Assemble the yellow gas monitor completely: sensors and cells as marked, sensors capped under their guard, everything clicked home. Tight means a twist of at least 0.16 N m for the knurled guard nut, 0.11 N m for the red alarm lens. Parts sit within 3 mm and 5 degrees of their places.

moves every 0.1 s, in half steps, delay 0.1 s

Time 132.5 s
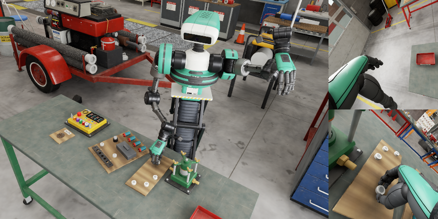C533 R509769518500600499444499417019t515529624i524563625m506563625r490540559l479540553e494722620 L628616488500600500493500600096t515512623i521394624m504394625r487393622l472396602e656630561

R455462526r500501498l500501498
R434464538
R418466546
R411470550r499501499l500501499
R411474550e442472556
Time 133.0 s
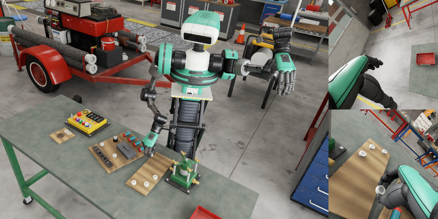C533 R495761525500600499444499417019t515529624i524563625m506563625r490541557l478541551e486720629 L628616488500600500493500600096t515512623i521394624m504394625r487393622l472396602e656629561

R411478550
R412480552
R412482552
R409484551
R409486551
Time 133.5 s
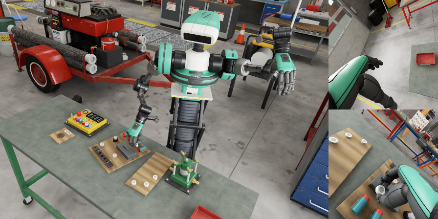C533 R469754540500600499445499417019t515529624i524563625m506563625r490542556l478542551e470709648 L628616488500600500493500600096t515512623i521394624m504394625r487393622l472396602e656629561

R410486553
R410486553
R410488553e478456548
R408490552e483456544
R408492552e487460539
